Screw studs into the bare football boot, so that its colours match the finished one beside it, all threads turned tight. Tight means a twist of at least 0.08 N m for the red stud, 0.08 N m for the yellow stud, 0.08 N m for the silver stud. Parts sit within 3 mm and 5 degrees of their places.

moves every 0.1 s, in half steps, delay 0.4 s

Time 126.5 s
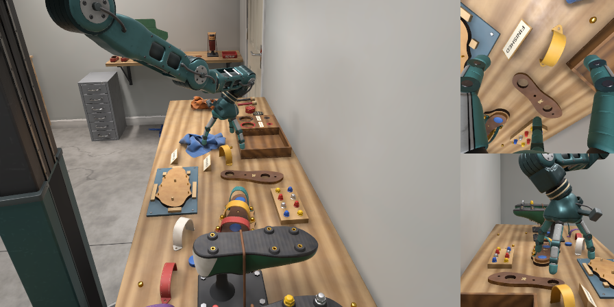C528 R494633530500600500597500525148t500416653i573542653m427542653e470559486

hold
R500494500e500494500
R500480500e500480500
R500464500e500466500
R500454500e499462497
R498456499e499462497
R498464499e500458500
R500478500e501468503
Re502486501
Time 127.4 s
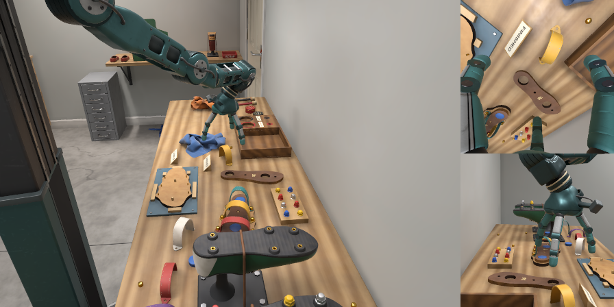C528 R494628530500600500597500525148t500416653i573542653m427542653e470555486

hold
hold
hold
hold
hold
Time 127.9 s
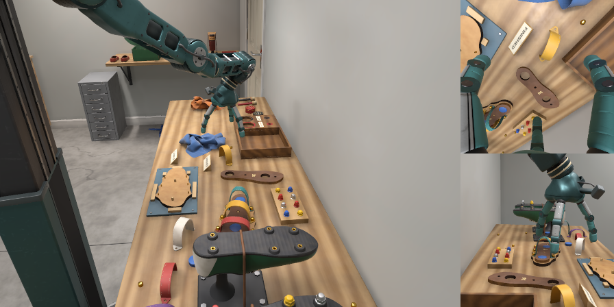C528 R494621530500600500597500525148t500416653i573542653m427542653e470547486

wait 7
R503502499
R513504500505494498500t500506500i495497500m505497500
R525506503513488494500t500512500i490494500m510494500
R537510505521484490500t500511500i490494500m510494500
R547512504524480487500t500509500i491495500m509495500
R550510503523476485500t500506500i491495500m509495500
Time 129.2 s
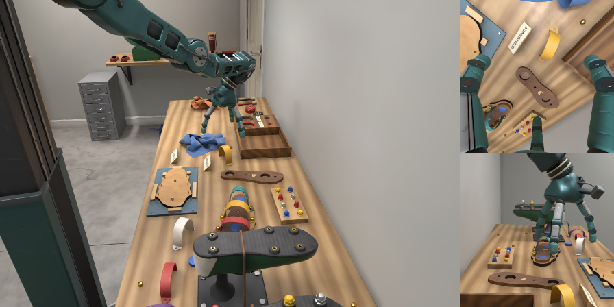C528 R495622531501600501596499527148t500417653i571541653m429541653e470546486

R551508500523474483500t500505500i491495500m509495500
R548506498521472482500t500505500i491495500m509495500
R546504497519472483500t500507500i491495500m509495500
R543504494517472483500t500508500i490494500m510494500
R542502490517472483500t500508500i490494500m510494500
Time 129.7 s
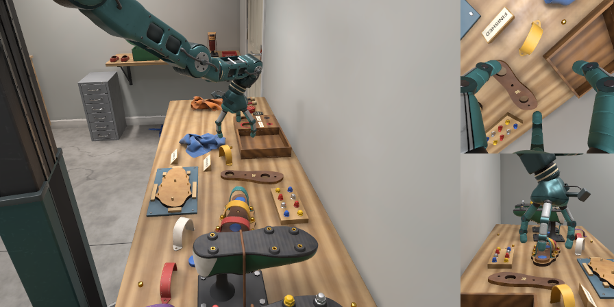C528 R506624532509598520589483541116t500432653i557533653m443533653e472549482

R540502489515470482500t500508500i490494500m510494500
R539500487513470481500t500508500i490494500m510494500
R536500483511470483500t500508500i489494500m511494500
R533500480509470482500t500510500i489494500m511494500
R531500479507468481500t500512500i489493500m511493500
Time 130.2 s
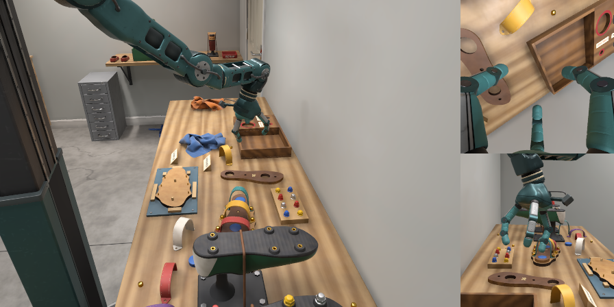C528 R518625531515590541571462559087t500443653i543525653m457525653e473553476

R530500477504468482500t500512500i489493500m511493500
R527500474502468482500t500513499i489494499m511494499
R526502469501468481500t500513499i494497499m506497499
R522502468500466483500t500513500i496497500m504497500
R521502465497466484500t500511500
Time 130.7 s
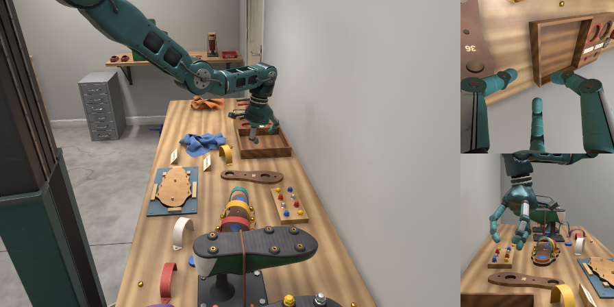C528 R528625526515583554541445573048t500461653i525514653m475514653e475557469

R520502463495468483500t500506497i489493495m511493495
R519502460495468483500t500502500i499499500m501499500
R518504457493468485500t500504499i495497498m505497498
R517504453490468486500t500512496i488493493m512493493
R515504452490466486500t500501501i503502501m497502501
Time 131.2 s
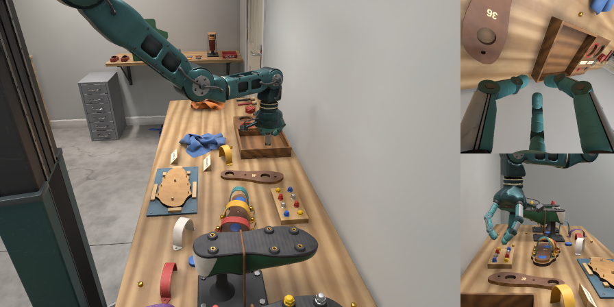C528 R534625518511581557510442581025t500478652i518510653m482510653e475560464

R516506450488468485500
R515506448486468486500t500494503
R514504445485468488500
R512506443483470489500
R511506440481470489500
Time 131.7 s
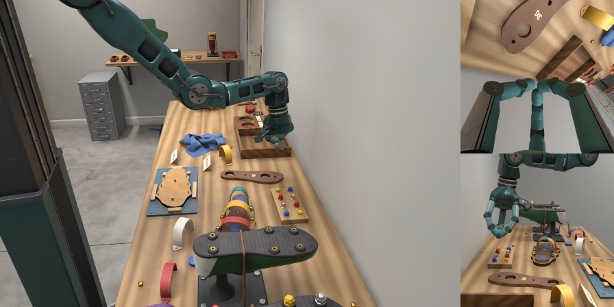C528 R539627504505585553474450583015t500483652i513507651m487507651e474564458

R511504440481470489500
R510502438480470491500
R511502436477470492500
R511502434477472492500
R510500431477474494500
